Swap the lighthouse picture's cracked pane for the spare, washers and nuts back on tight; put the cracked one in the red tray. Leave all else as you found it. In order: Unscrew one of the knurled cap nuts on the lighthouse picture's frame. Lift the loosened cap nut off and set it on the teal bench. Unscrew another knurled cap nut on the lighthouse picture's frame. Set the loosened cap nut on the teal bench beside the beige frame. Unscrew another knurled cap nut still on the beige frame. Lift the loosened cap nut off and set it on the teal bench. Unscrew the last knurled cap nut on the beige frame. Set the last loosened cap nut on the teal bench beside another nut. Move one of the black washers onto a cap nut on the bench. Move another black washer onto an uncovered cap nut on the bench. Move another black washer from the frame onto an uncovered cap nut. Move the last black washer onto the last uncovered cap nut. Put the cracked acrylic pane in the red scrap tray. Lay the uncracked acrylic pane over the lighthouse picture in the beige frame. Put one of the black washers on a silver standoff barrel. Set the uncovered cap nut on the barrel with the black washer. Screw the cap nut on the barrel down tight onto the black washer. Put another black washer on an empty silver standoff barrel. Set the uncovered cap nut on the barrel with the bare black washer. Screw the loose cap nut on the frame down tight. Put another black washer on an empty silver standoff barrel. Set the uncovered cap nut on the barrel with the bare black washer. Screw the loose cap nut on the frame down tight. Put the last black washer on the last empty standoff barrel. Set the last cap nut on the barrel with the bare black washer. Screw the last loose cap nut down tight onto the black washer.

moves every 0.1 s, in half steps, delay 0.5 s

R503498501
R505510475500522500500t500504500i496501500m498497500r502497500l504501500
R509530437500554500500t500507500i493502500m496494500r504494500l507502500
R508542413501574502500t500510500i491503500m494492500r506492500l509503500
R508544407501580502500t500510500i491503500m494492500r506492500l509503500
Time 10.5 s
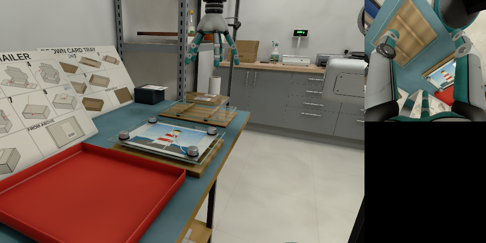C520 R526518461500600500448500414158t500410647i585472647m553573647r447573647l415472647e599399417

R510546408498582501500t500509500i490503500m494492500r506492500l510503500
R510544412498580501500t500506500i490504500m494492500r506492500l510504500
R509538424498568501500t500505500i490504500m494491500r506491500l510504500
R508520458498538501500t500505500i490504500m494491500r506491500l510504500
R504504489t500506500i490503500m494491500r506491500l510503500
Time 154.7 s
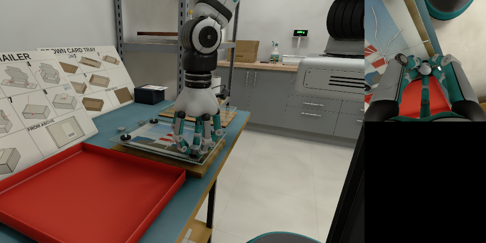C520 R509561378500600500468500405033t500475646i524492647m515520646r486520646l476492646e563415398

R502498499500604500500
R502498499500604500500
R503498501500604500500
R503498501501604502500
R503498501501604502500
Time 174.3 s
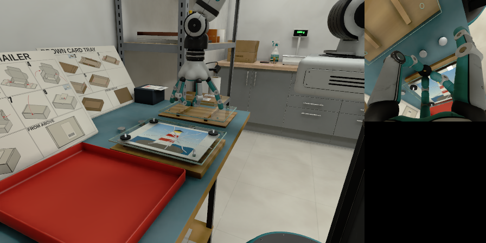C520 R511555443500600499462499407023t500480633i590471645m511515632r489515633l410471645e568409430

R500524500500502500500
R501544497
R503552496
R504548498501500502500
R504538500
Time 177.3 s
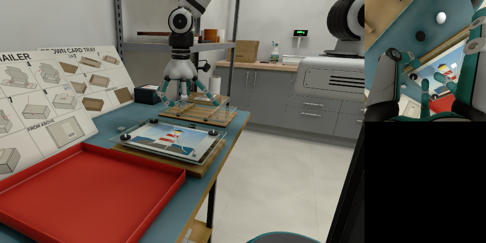C520 R497552431500600500455500411040t500472633i612463629m516522633r484522633l388463629e564412424

R437498444498592501500
R439500445499592503500
R454512456501594502500
R471522472500592500500
R487518487499560503500
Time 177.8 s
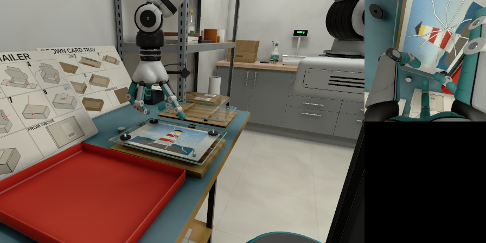C520 R477552413500600501410501456040t500472633i612463629m516522633r484522633l388463629e553421416

R496504497499522503500
hold
hold
R504520503
R502540504t500502500m499499500r501499500
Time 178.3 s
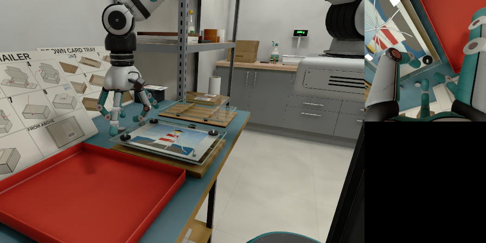C520 R462555400501600501409501542040t500472633i612463629m516522633r484522633l388463629e544433410

R502546504t500503499i499500501m499498499r501498499l501500501
R503540501t500501500i501500500m500499500r501499500l499500500
R503530501
R503520501t500501500m499499500r501499500
Rt500505500m497497500r503496500
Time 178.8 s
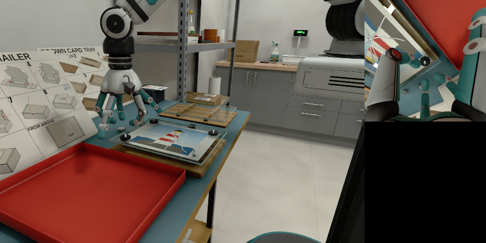C520 R461557400500600500414500550040t500472633i612463629m516522633r484522633l388463629e543434410

R504502500500498500500
Rt500504500m497497500r503496500
Rt500504500m497496500r503496500
Rt500499500
Rm498496500r500501500
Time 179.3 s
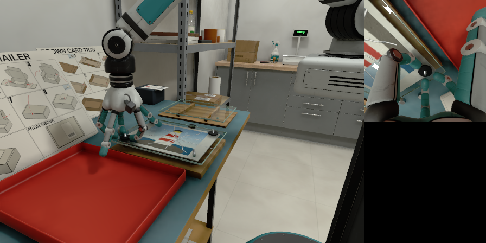C520 R461567400500600500413500550036t500474632i612464630m516521632r485521632l388464630e540440410

Rt500501499m500500499r501499499
Rt500504498i499500501m499499499r502498499l501500500
Ri497501502r501498499l502501502
Ri496501503l503501502
Rt500503499i497501503l502501501
